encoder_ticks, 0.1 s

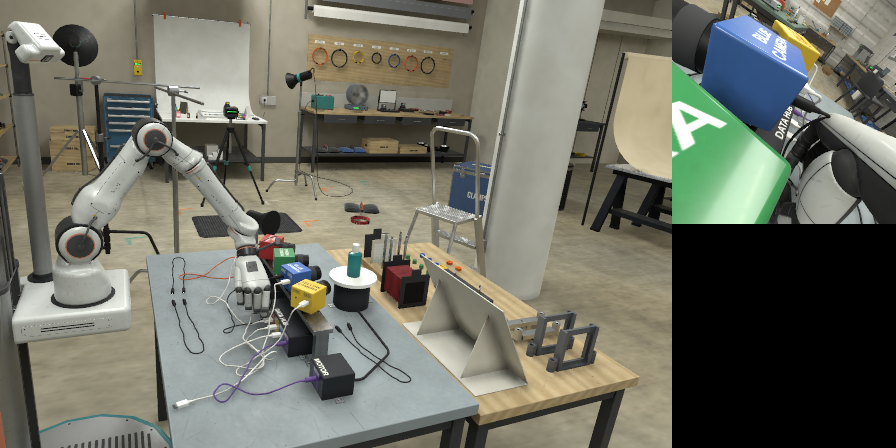R joints -7 30 113 -69 64 121, 574 -90 30, 6 -5 -100, -5 -100 5, 1, tips 23 50 155, 25 81 158, 9 64 89, -15 61 80, -31 59 73. Torso joints 509. Base. Camera 189 -1510 836, 38 87 -31, 92 -38 8
1973,2384,3339,1266,2776,3424,1,23,50,155,25,81,158,9,64,89,-15,61,80,-31,59,73,509,0,0,2048

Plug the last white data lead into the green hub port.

1971,2387,3335,1265,2785,3415,0,25,47,154,25,85,155,9,62,101,-14,56,88,-30,58,79,509,0,0,2048
